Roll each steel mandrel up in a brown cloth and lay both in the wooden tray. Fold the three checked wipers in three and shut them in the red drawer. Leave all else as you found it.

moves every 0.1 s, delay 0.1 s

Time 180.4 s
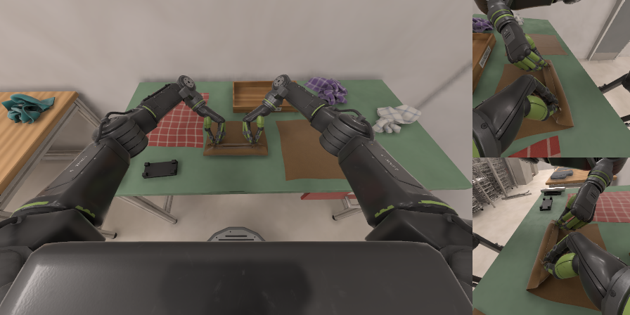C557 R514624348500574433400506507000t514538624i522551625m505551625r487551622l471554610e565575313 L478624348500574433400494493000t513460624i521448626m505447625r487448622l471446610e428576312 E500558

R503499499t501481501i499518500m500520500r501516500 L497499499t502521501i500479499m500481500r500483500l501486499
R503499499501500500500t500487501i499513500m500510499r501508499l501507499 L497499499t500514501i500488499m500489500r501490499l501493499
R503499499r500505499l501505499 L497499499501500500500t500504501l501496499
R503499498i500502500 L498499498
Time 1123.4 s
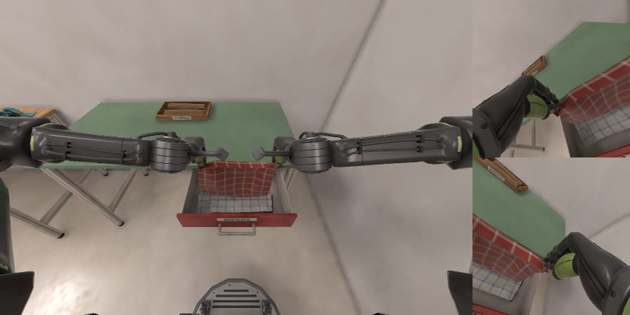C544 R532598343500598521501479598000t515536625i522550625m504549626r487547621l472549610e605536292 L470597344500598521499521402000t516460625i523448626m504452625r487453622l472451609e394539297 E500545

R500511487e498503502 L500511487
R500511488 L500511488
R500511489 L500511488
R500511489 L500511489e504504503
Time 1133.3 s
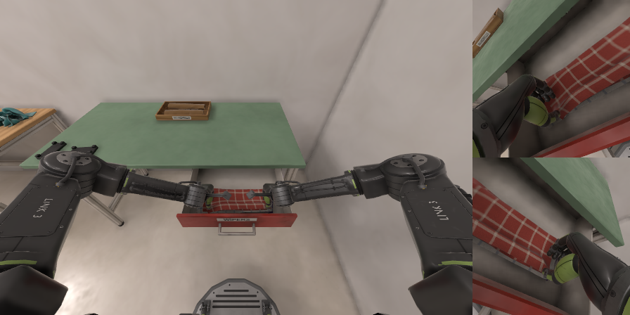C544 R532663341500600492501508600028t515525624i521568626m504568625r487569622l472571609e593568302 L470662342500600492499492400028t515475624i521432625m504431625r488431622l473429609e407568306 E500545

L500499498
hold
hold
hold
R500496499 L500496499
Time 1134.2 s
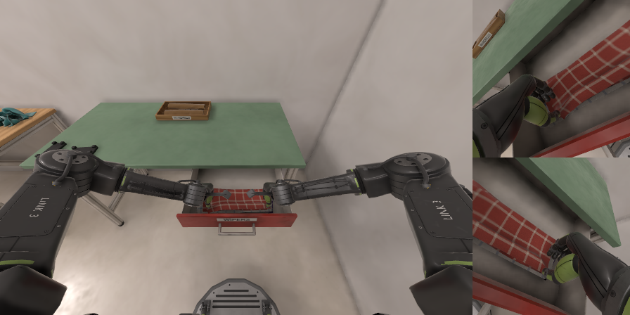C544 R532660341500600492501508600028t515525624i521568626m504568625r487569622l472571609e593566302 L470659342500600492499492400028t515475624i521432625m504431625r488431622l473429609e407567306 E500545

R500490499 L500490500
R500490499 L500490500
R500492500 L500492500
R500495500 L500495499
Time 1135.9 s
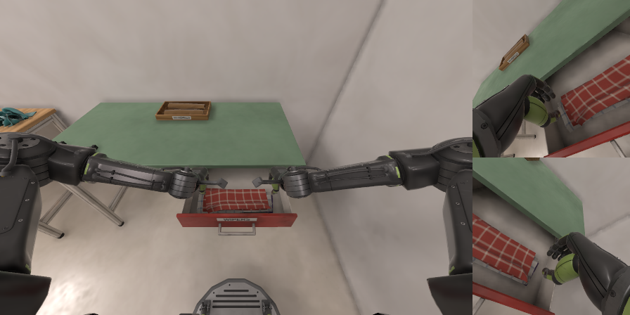C544 R535633342500600507501493600028t515525624i521568626m504568625r487569622l472571609e603552297 L468633343500600507499507400028t515475624i521432625m504431625r488431622l473429609e398552301 E500545

R515478489507500500500 L488478489507500500500
R513482490506500500500e514494485 L489483490506500500500
R508490494 L493490494
hold
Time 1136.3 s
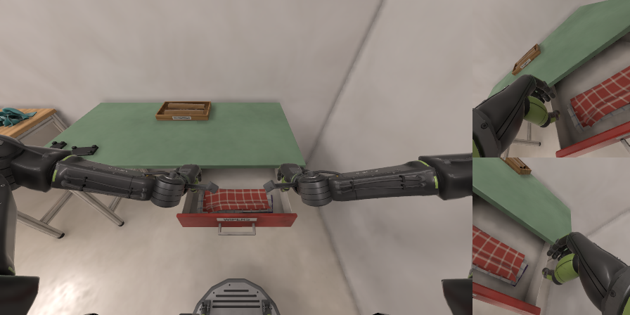C544 R541623339500598519501481598028t515525624i521568626m504568625r487569622l472571609e611549289 L462623339500598519499519402028t515475624i521432625m504431625r488431622l473429609e391549296 E500545

hold
R500499500
hold
hold
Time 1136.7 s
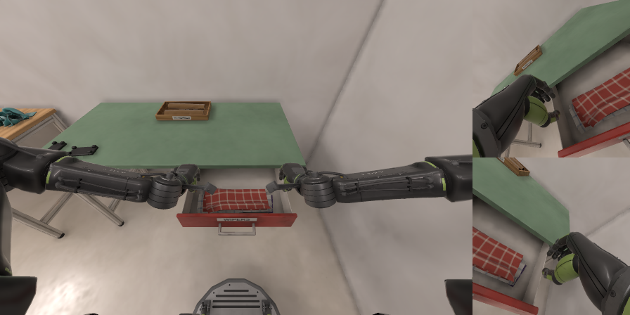C544 R542622338500598521501479598028t515525624i521568626m504568625r487569622l472571609e612549289 L461621339500598521499521402028t515475624i521432625m504431625r488431622l473429609e390549296 E500545

hold
L500499498
R500499499
hold
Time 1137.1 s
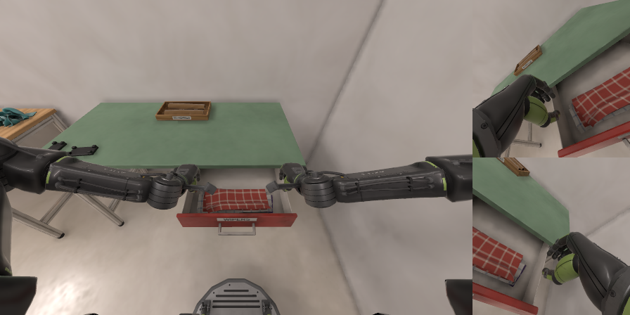C544 R542621338500598520501480598028t515525624i521568626m504568625r487569622l472571609e612549288 L461621338500598521499521402028t515475624i521432625m504431625r488431622l473429609e390549296 E500545

hold
L502500489503500500500t500495500i500505500m500504500r500505500l500505500
L504501479506500501500
L504503473507500501500i500505500m500504500r500505500l500505500
L504505471508500500500t500496500i500505500m500504500r500505500l500504500e507516506
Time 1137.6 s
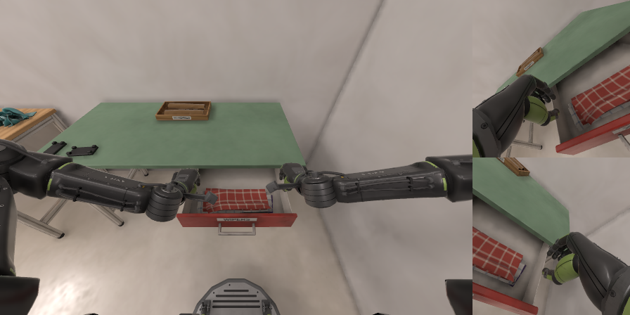C544 R542621338500598520501480598028t515525624i521568626m504568625r487569622l472571609e612549288 L462622334500597525499525403021t515471624i521436625m504434625r488435622l473433609e391551296 E500545

L505508471509500500500i500505500m500504500r500505500l500504500e510523508
R500499499 L506510471510500500500t500496500i500506500m500504500r500505500l500504500e509538504
L506512472510500500500t500496500i500506500m500505500r500505500l500504500e507549497
L506514472511500500500t500496500i500506500m500504500r500505500l500504500e507553493
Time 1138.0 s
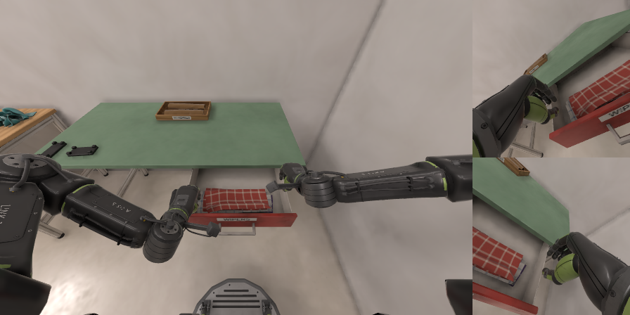C544 R542621338500598520501480598028t515525624i521568626m504568625r487569622l472571609e612549288 L464625323500593537499537407011t515467624i521442626m504439625r488441622l473438609e394562299 E500545

L506519472512500500500t500496500i500506500m500505500r500505500l500504500e510556488
L506524473513500501500t500496500m500505500r500505500l500504500e511556483
L506528477513500501500t500496500m500505500l500504500e509552477
L505530482513501500500t500495500m500505500l500504500e508544474
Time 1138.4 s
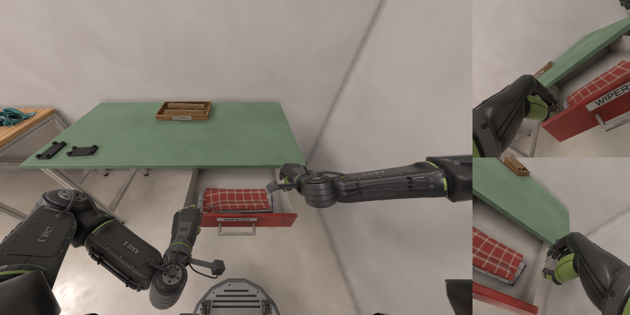C544 R542621338500598520501480598028t515525624i521568626m504568625r487569622l472571609e612549289 L467634310500584555499555416000t515462624i521449626m504446625r488448622l472444609e398586294 E500545

L503529489511501500500t500497499i500503499m500501500e504533476
L502528495508501500500t501487496i500508497m500503499e502524479
L501526500506500500500t501487495m500503498e501519481
L501525503505500500500t501495498i499503498m500501499e501516482
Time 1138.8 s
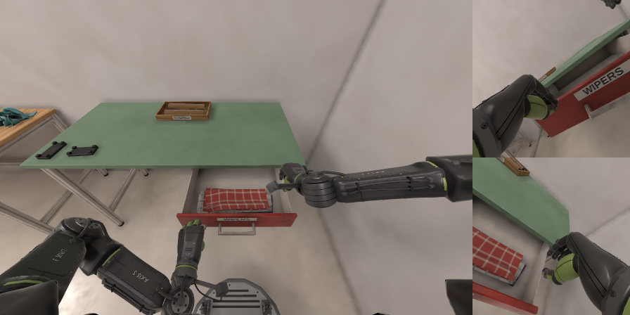C544 R543621338500598520501480598028t515525624i521568626m504568625r487569622l472571609e612549289 L469647307500575567499567425000t515458624i522449626m504449625r488449622l472447609e400602283 E500545

L501524505504500500500t501498499i499503499e501514484
L500520506503500500500e501511486
L500511503e500506492
hold
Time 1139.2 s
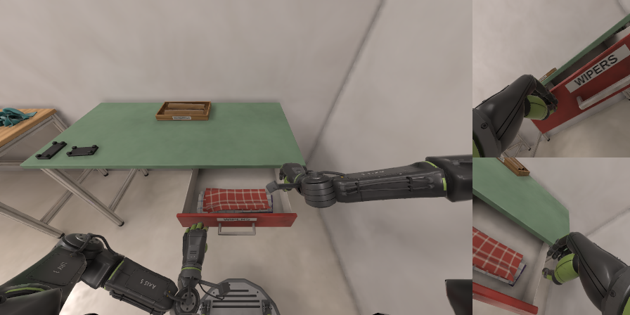C544 R542621338500598520501480598028t515525624i521568626m504568625r487569622l472571609e612549289 L469656310500571571499571429000t515458624i521449626m504450624r488449622l472447609e401608276 E500545

L500499500
hold
hold
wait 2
L499500500
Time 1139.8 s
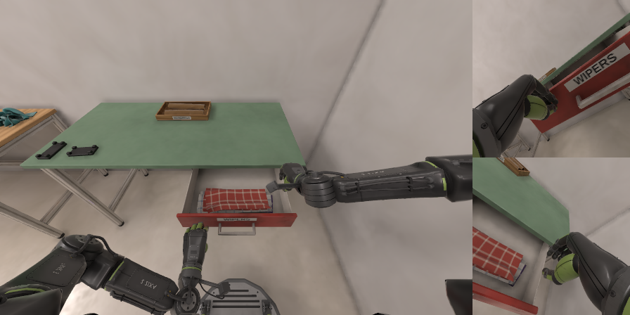C544 R542622338500598520501480598028t515525624i521568626m504568625r487569622l472571609e612549289 L469657310500571571499571429000t515458624i521449626m504450624r488449622l472447609e401609276 E500545

Li500503499m500500501
hold
L500499499
hold
L500499501
L500499505e498500498
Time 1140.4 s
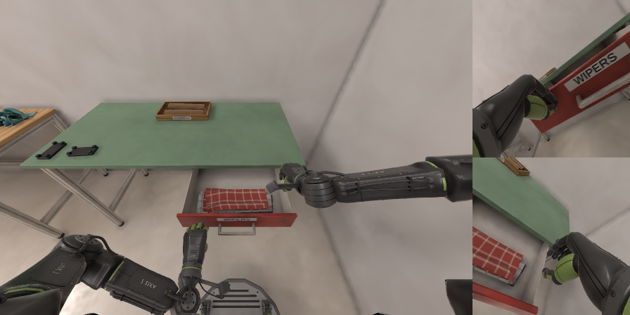C544 R542621338500598520501480598028t515525624i521568626m504568625r487569622l472571609e612549289 L469657310500571570499570429000t515458624i522449626m504449625r488449622l472447609e401608276 E500545

L500499509e496500497
L499499510501500500500e497500497
L499500511e498499499
L500499512
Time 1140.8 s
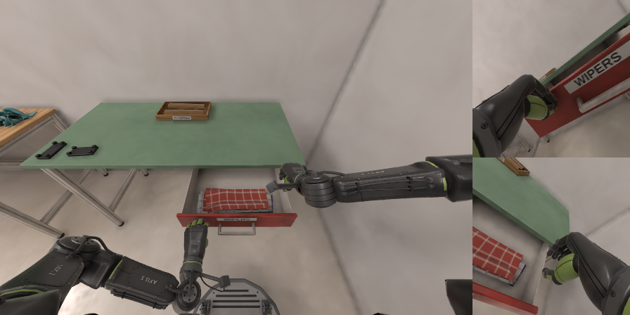C544 R542621338500598520501480598028t515525624i521568626m504568625r487569622l472571609e612549289 L469657315500570571499571430000t515458624i522449626m504449625r488449622l472447609e400608275 E500545

L500499512
L500499514t500497499m500498500
L500500516
L500500517501500500500m500497501
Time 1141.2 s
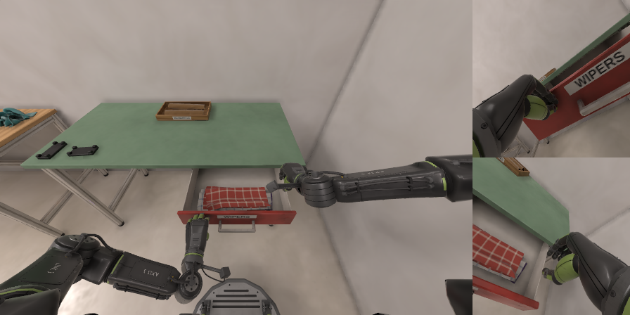C544 R543621339500598521501479598028t515525624i521568626m504568625r487569622l472571609e612549289 L469657320500570571499571430000t515459624i522449626m504452624r488449622l472447609e400608276 E500545

L500500517t501496499i499503499
L500499517
L500499517e502495509
L500499518
